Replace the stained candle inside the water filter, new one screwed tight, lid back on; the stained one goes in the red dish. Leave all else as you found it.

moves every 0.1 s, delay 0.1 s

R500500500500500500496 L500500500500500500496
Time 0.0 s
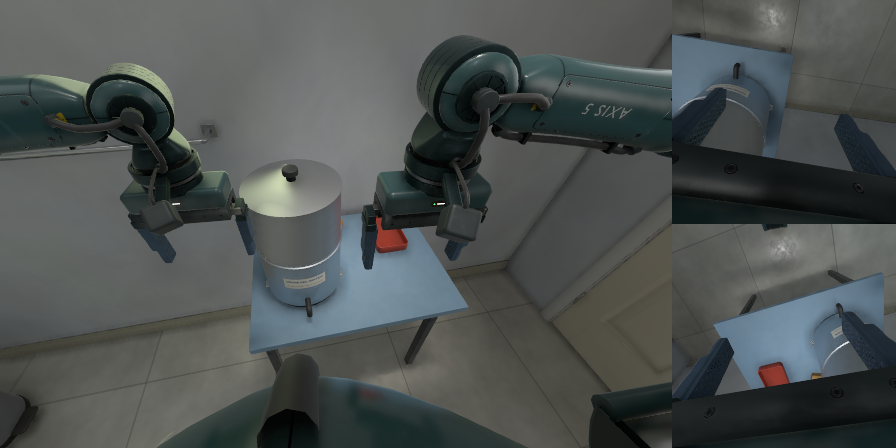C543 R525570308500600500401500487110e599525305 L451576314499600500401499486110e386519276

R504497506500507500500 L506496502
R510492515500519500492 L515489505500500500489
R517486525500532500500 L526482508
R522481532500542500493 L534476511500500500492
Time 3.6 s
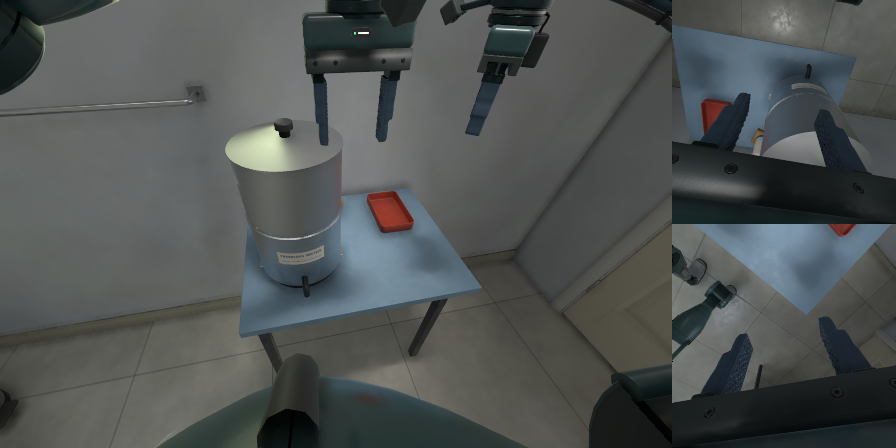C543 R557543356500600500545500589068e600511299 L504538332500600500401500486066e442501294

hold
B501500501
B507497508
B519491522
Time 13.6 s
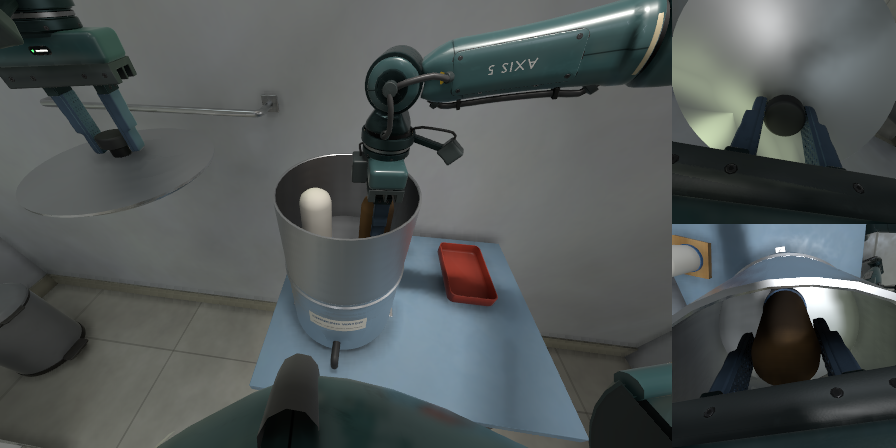C543 R517575332500600500497500400054e585505305 L424541332500600500401500486035e386510271

R500500501500500500490
R501500501500500500490
R501500501500500500490
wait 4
R500500501500489500500
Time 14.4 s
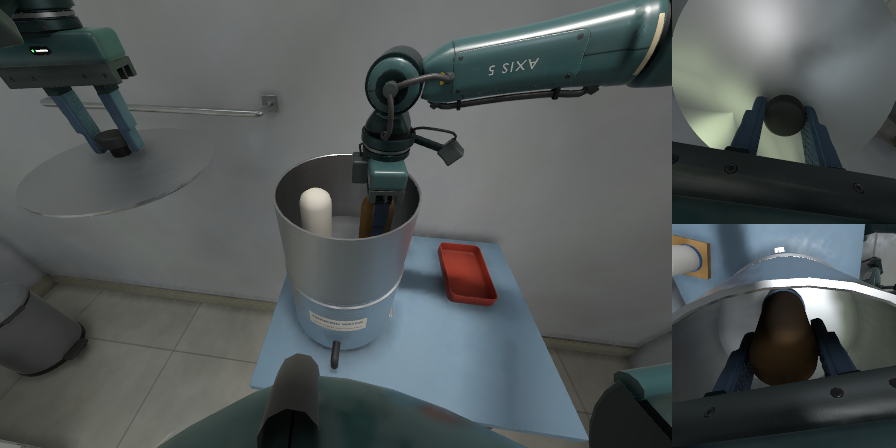C543 R517575332500600500497500400053e585505305 L424541332500600500401500486035e386510271

R500500500500477500500
R500500500500461500500e502505502
R500499500500448500500
R500499500500443501500
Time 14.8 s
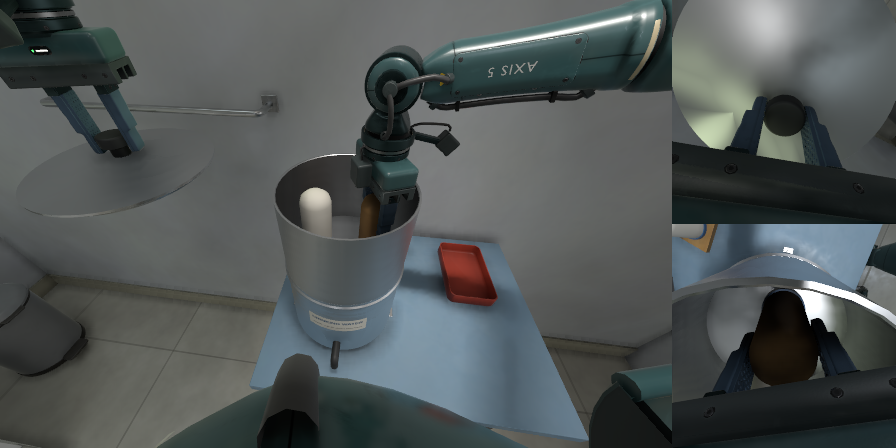C543 R517575332500600500548500412053e586508306 L424541332500600500401500486035e386510271

R500499501500443501500
R500499501500443501500e503508503
R500499501500443501500
R500499501500443501500
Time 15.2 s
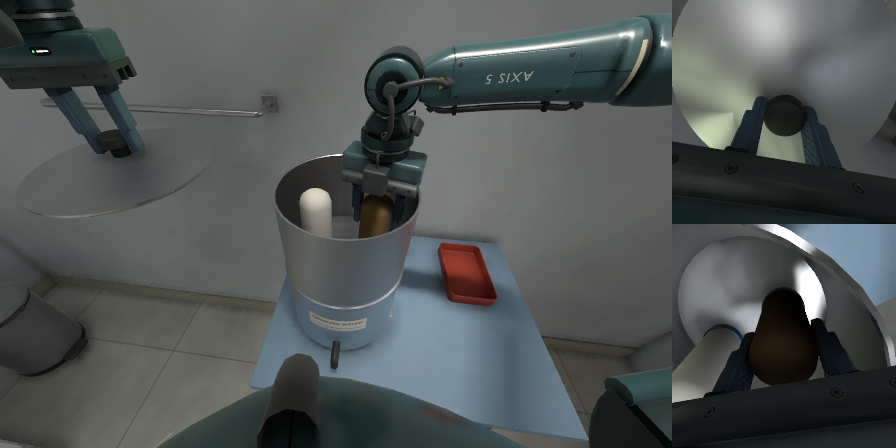C543 R517576332501600500595499469053e587511308 L424542332500600500401500486035e386510271

R500499501500443501500
R500499501500443501500e503509502
R499499501500443501500
R499499501500443501500e503507501
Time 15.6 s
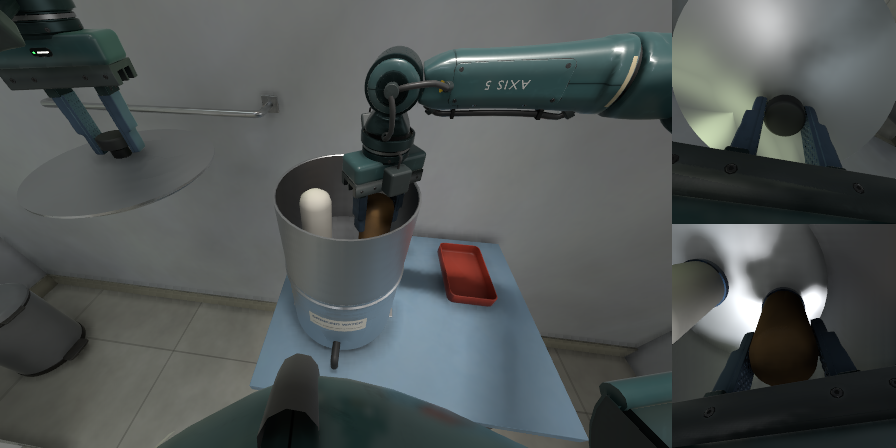C543 R517575332501600500580499560053e588516309 L424542332500600500401500486035e386510271

R499499501499443502500
R499499500499443501500
R499499500499443501500e501507502
R499499500499443501500
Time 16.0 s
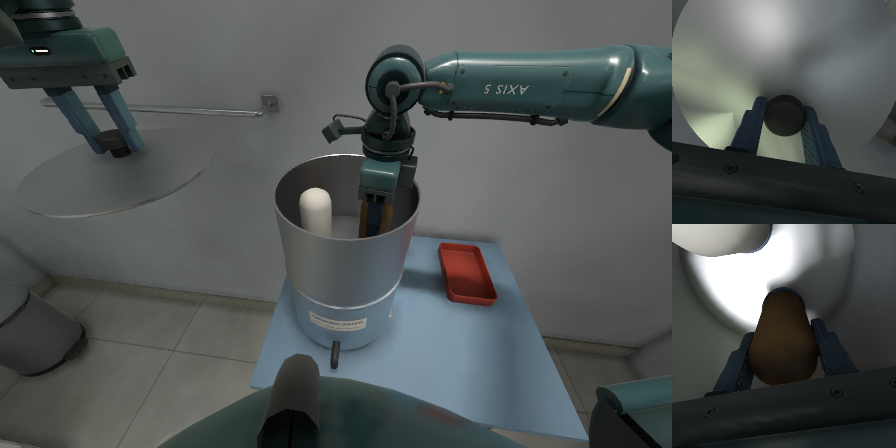C543 R517575332501600501509499600053e588519310 L424541332500600500401500486035e386510271

R499499500499443501500
R499499500499444501500e501506501
R499499500499443501500
R499499499499443501500
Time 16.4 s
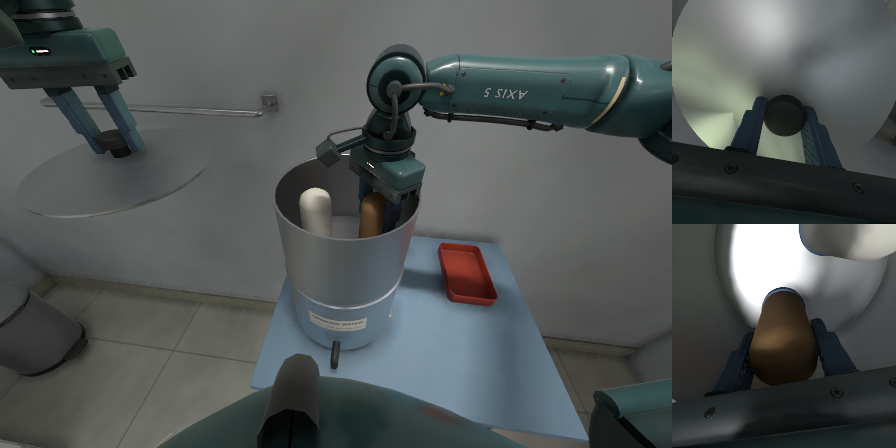C543 R517575332500600501439499579053e588521311 L424541332500600500401500486035e386510271

R499499499499443501500e499505502
R499499499499444500500
R500499499499443500500
R500499499499443500500
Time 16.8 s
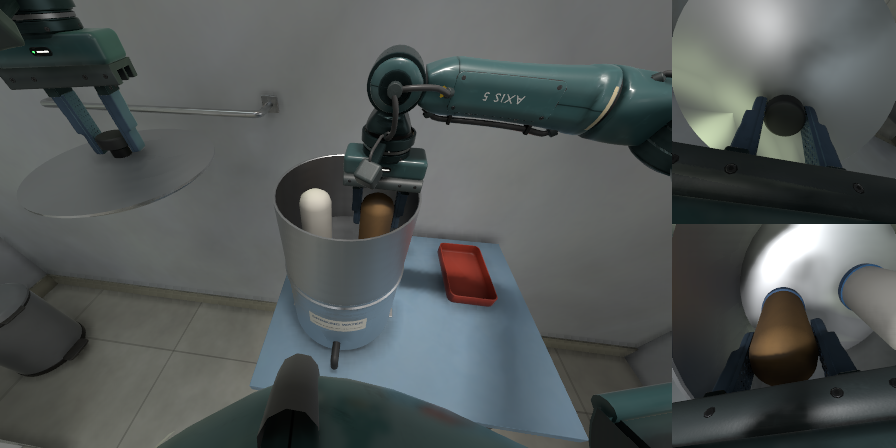C543 R517575332500600501400500495053e589525311 L424542332500600500401500486035e386510271

R500499499499444500500e499504501
R500499499499443500500
R500499499499447500511
R500499499500467500500
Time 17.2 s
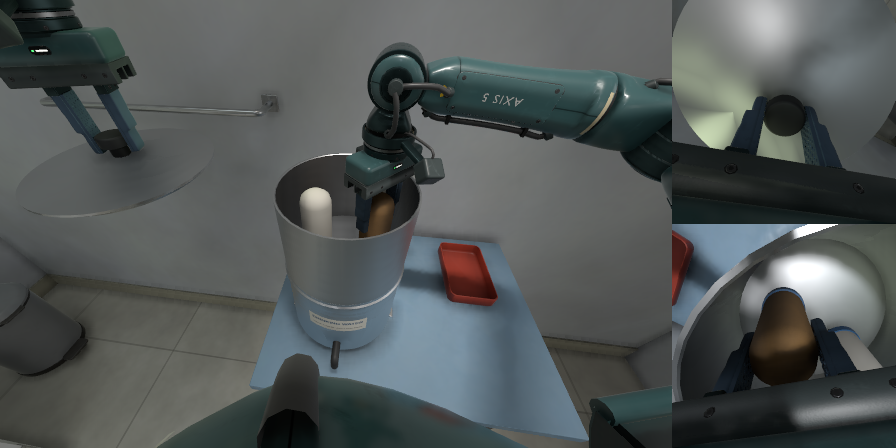C543 R517575332500600500429500429054e589526312 L424541332500600500401500486035e386510271

R501500500500493500500
R500501500499522500500
R500501500499545500500e500494499
R500500500500554499500
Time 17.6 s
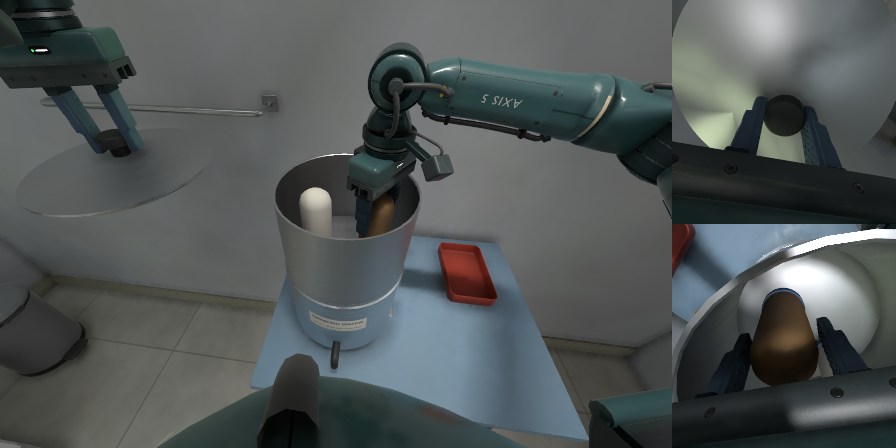C543 R517575332500600500419500441064e589527312 L424541332500600500401500486035e386510271

R500499500500555499500
R500500500500556500500
R500500500500555500500e501493498
R500500499499555500500
